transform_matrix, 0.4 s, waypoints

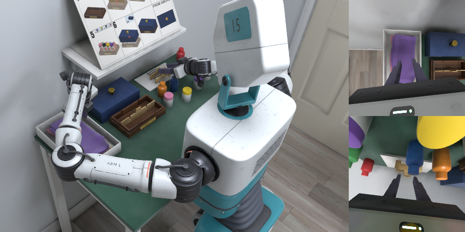R 628 -374 79, 84 -6 -53, 7 100 0, 44. L 602 150 142, 30 -12 -95, 10 -98 15, 37. Base. Camera -263 754 1194, 41 -58 -70, -76 -64 8
right matrix: -0.534 0.070 0.843 0.628 0.033 0.998 -0.062 -0.374 -0.845 -0.005 -0.535 0.079; gripper: 0.044
left matrix: 0.948 0.100 0.303 0.602 0.141 -0.983 -0.117 0.150 0.286 0.154 -0.946 0.142; gripper: 0.037
base: 0.000 0.000 0.000

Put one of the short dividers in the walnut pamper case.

right matrix: -0.534 0.070 0.842 0.638 0.033 0.998 -0.062 -0.374 -0.845 -0.005 -0.535 0.062; gripper: 0.041
left matrix: 0.948 0.100 0.302 0.602 0.141 -0.983 -0.117 0.150 0.286 0.154 -0.946 0.141
